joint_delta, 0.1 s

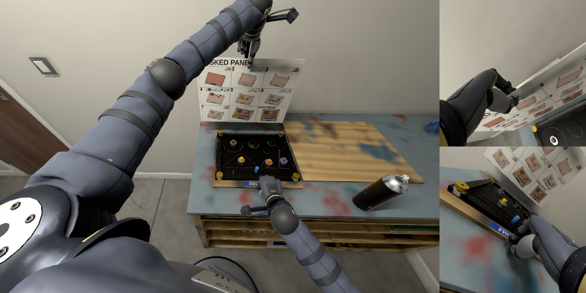R joints 16 22 -57 113 -12 -57 45, 462 17 890, 31 14 -94, 86 39 34, 0, tips 14 37 124, 22 44 124, 5 44 122, -10 41 61, -21 40 55. L joints 93 17 -63 49 43 -86 46, 761 216 1239, 4 2 -100, -92 -39 -5, 0, tips 14 -36 124, 23 -49 125, 3 -49 122, -10 -43 56, -22 -41 51. Torso joints 789. Base. Head 26 49. Camera 119 33 1497, 59 29 -75, 44 -90 0

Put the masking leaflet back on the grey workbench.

R522479503462512511494500t501506498i502506502m500506503r501499500l501500500 L501497500491500504496500t504479491i499504498m502508494r500501500l501501501 B500500500
